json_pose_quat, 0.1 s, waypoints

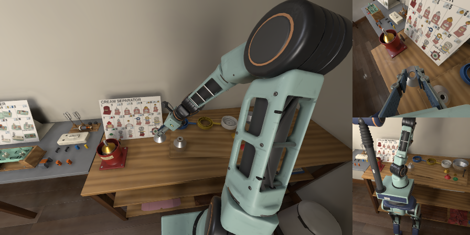R 478 168 229, 21 54 -81, 93 -38 -1, 27. Base. Camera 3 126 761, 74 -8 -67, -11 -99 0
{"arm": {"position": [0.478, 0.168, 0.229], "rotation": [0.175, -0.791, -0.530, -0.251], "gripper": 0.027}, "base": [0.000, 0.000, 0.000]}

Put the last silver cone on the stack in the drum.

{"arm": {"position": [0.480, 0.221, 0.240], "rotation": [0.171, -0.790, -0.531, -0.254], "gripper": 0.021}, "base": [-0.001, 0.000, 0.000]}
